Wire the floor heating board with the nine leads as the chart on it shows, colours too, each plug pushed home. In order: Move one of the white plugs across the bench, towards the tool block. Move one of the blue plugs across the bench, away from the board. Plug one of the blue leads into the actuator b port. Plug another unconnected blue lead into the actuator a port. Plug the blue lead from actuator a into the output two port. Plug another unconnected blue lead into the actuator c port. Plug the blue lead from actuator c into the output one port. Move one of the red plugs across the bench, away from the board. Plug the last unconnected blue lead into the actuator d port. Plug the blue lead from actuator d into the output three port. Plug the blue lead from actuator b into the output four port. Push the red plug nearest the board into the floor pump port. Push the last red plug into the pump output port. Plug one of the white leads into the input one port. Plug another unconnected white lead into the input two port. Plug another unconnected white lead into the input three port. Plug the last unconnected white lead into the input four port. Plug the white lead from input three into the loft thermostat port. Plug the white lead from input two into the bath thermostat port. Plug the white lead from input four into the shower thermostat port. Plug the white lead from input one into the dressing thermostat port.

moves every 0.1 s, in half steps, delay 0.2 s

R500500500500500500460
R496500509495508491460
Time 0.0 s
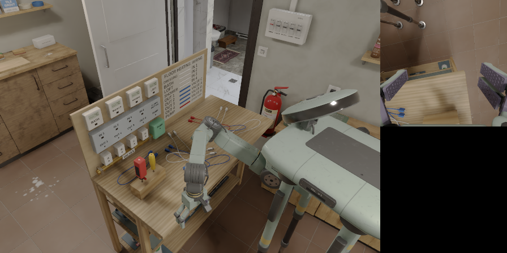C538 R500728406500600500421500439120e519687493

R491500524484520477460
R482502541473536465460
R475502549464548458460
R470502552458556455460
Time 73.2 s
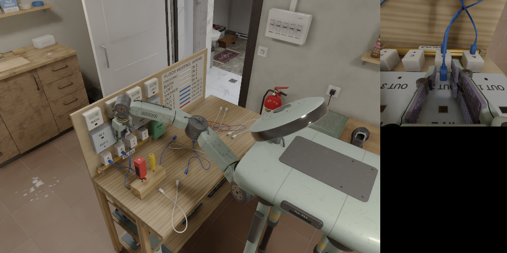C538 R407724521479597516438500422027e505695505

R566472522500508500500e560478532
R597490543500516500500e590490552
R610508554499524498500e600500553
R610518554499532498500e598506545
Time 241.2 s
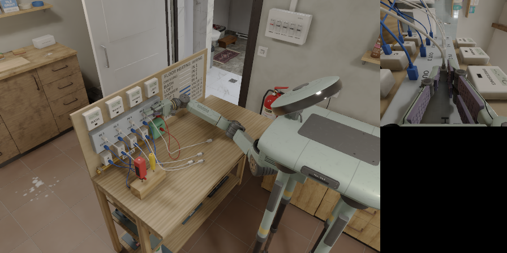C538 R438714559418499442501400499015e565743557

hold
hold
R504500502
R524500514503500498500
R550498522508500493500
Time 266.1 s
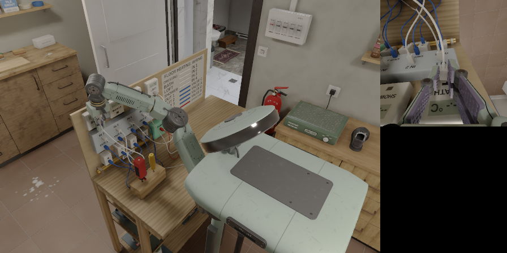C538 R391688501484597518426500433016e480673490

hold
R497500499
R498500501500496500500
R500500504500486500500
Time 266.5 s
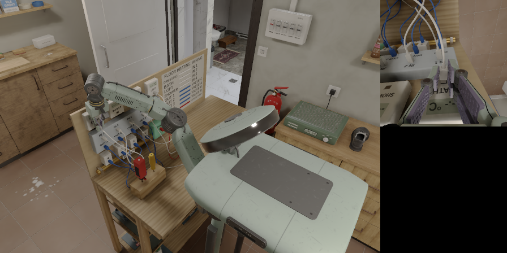C538 R390688501484597518426500433016e479673489

R502500511500478500500
R500500512500480500500
R497500511500486500500
R494502513
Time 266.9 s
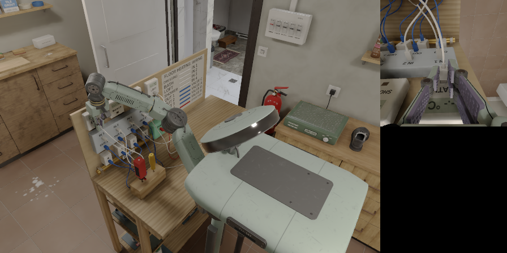C538 R391688502482597516433500426016e479674490

R491502512
R493504511
R490504515
R490506515
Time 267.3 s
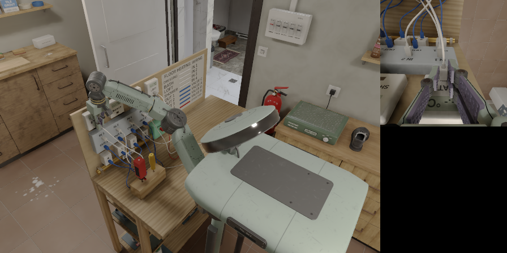C538 R390688503482597514438500422016e478675490

R488506516
R491504512
R499502505
R501502502
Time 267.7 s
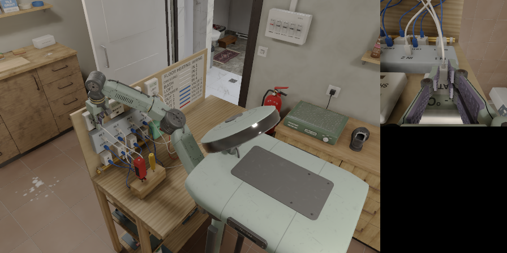C538 R389688504482597514438500422016e477675490

R503502501
R502500499e506494499
hold
hold
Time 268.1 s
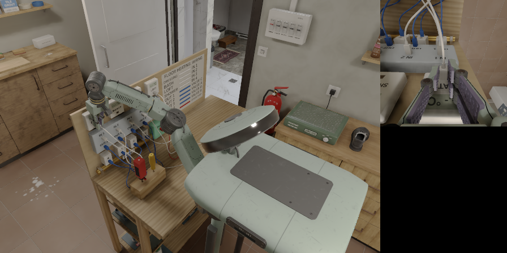C538 R389688504481597515438500422015e478675490

R503500501
R501500502499500498512
hold
hold
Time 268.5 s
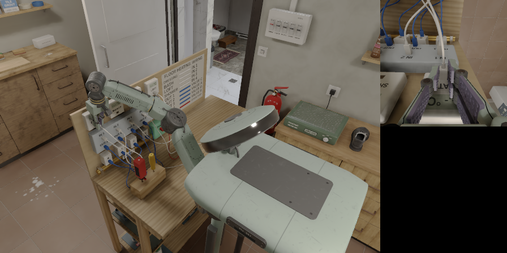C538 R389688504481597515438500422015e479674490

hold
R502496499
R512480493
R530466487
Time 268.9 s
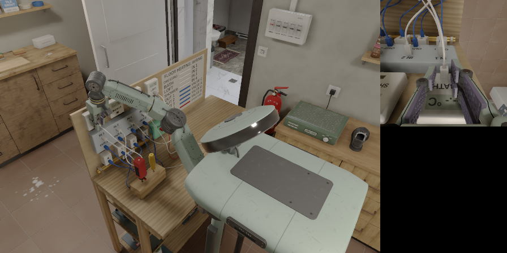C538 R389687504482597515438500422028e478674490

R565478485
R598504485e602500545
R612526493e619512549
R615534498e620522543
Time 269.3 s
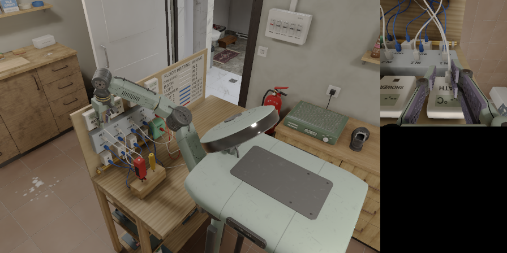C538 R400683501481597515438500422028e484672492

R612540506e613532536
R610544514497500499500e610540531
R611548523e609546524
R608550530499502498500e607550516
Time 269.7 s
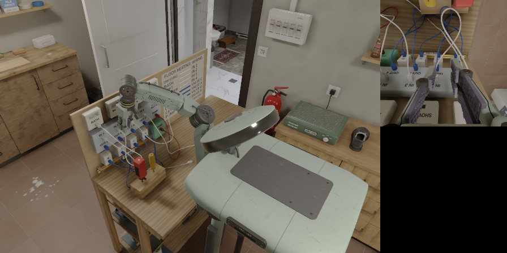C538 R425691502481597516437500422028e511676501

R602552536499510498500e600546504
R602554540499522498500e612520481
R598554545499536498500e607508470
R599554551499546498500e594516471
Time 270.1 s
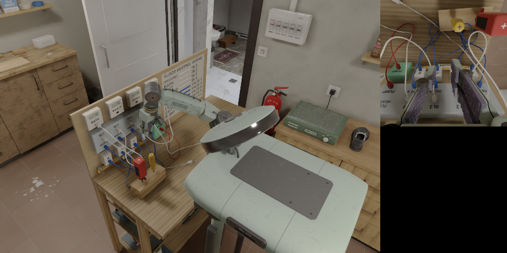C538 R448702509481597517433500426028e535687505

R592554555497554499500e579522473
R590556559499560498500e569520471
R586554561500564500500e559514470
R586554564500568500500e550510471
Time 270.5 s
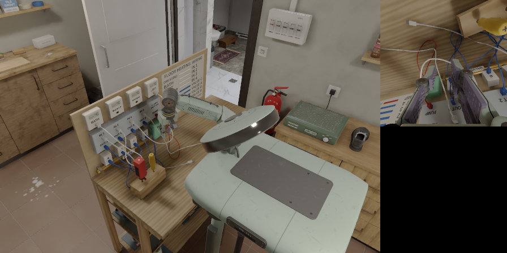C538 R469714520488597522410499456028e557690498

R584554565502570499500e539508475
R582556566501574497500e530508480
R582556570502576499500e521510488
R579554572502572499500e515512494
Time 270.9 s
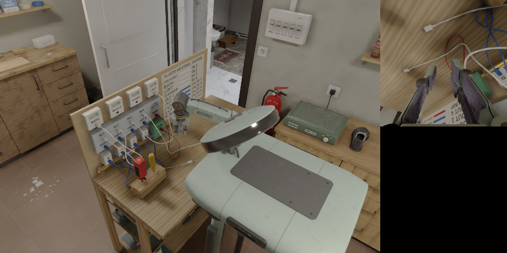C538 R488727535501597525400499507028e568693492

R579558572500570500500e508510498
R576558571500568500500
R575558572502564499500
R572560572502560499500
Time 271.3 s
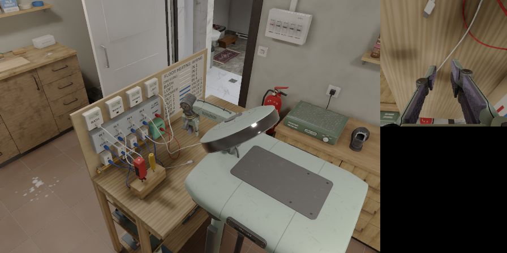C538 R506739550514597520419500558028e572696490

R569562566502552499500e494524513
R566564561502544499500
R547554544502530499500
R530544527502518499500
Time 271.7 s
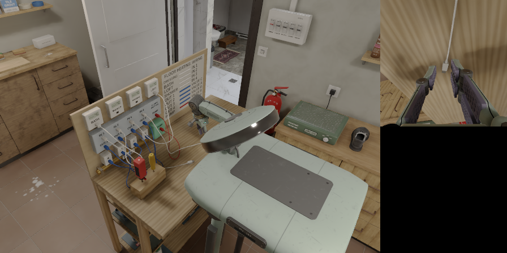C538 R522753566522597512451500587028e571702493

R514524513
hold
R498498501502500499500
hold
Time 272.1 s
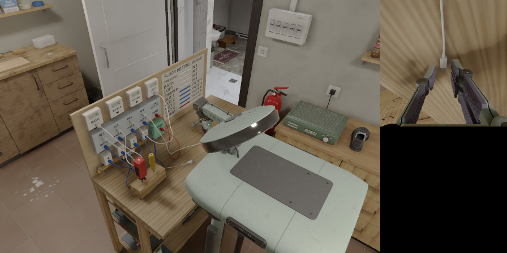C538 R528761571524597509462500593028e570707495

hold
R497522499500502500500
R496542498500504500500e503516501
R497540499
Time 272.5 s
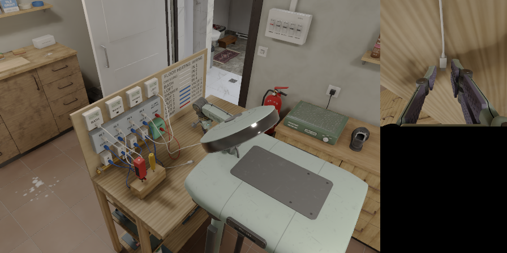C538 R527761571524597510463500593028e570707495

R499528498500502500500
R499518498
R500510500500500500473
R500504500
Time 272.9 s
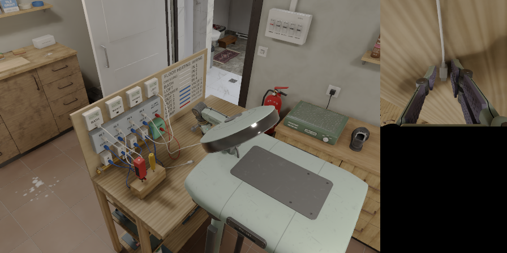C538 R527769570524597509465500594028e570710496

hold
hold
hold
hold
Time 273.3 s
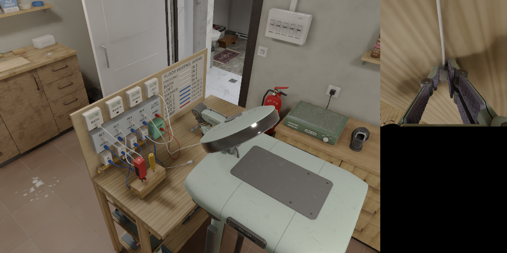C538 R527770570524597509465500594016e570711496

R500494500
R498472501500496500500
R497444502500488500500
R486414504500472500500e494454494
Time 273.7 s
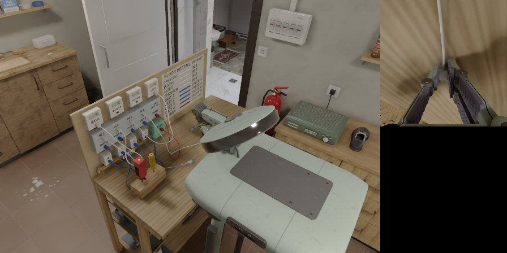C538 R527767571524597510464500593016e570710496

R475394505500456500500e490444494
R465384504500442500500e490448492
R460386503498432501500e489454493
R454392497498426501500e489460493
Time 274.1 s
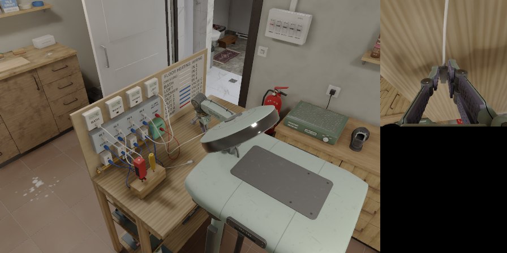C538 R523748571521597516441500581016e569702495

R448392491500422500500e489464493
R444398479500418500500e490470494
R437400467500414500500e488470495
R433410456500416500500e486476499
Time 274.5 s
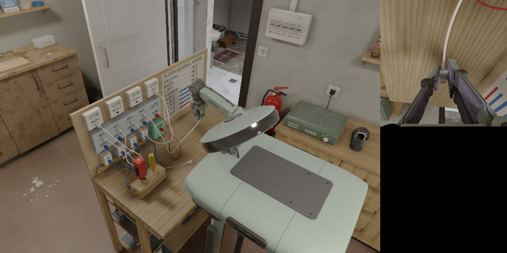C538 R512724570509597524407500536016e567693493

R429422449500422500500e483482503
R424434440500426500500e481486507
R419444432500430500500e476488510
R416454427499438498500e470488513
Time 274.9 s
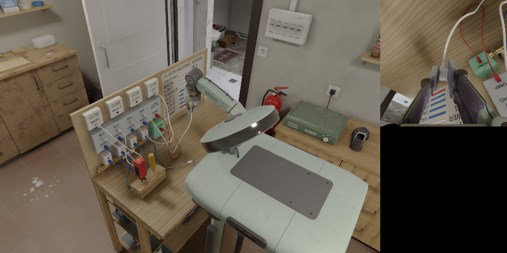C538 R497705559493596526403500475016e564687492

R413462426497450499500e462486515
R409468428498470501500e452490521
R407472432498488501500e445486521
R402474435e436472514
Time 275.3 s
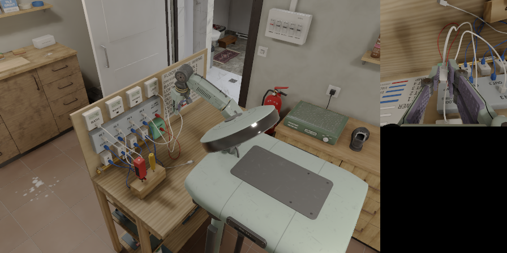C538 R478695543484597520423500437016e557684495

R399478438e429470514
R396480445e419478515
R391482452e409476511
R387484462e405474504
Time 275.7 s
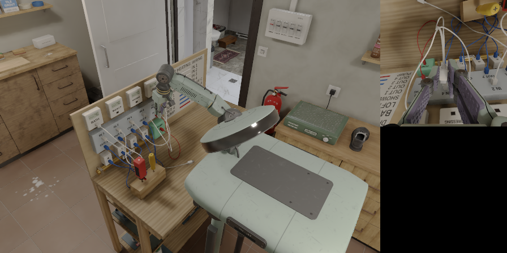C538 R456689529483597519424500434016e543679498

R386486471e402476499
R384492484e397482495
R391500499e400490491
R416508514e424500493
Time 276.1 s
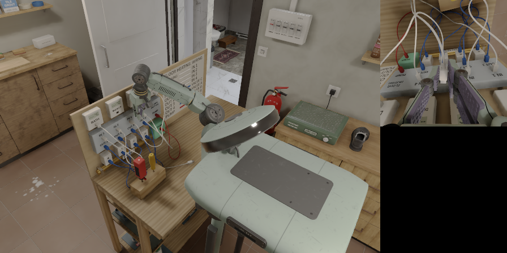C538 R431686521484597519424500434016e522673500

R445514521
R474510515
hold
R502500503
